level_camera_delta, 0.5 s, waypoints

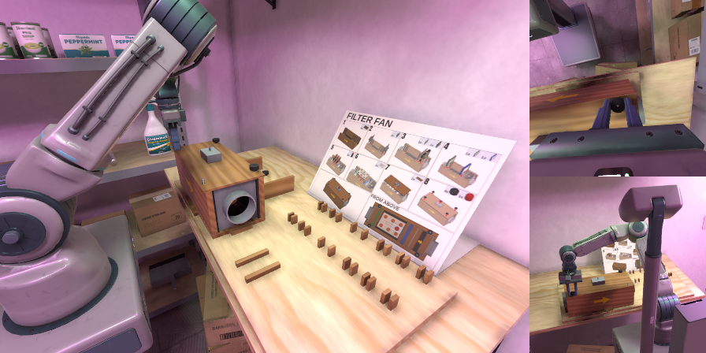R -304 241 783, 0 100 0, -40 0 91, 24. Base. Camera 416, -2 42 91, 100 4 0

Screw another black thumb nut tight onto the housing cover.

R500501500500628500476 B500500500
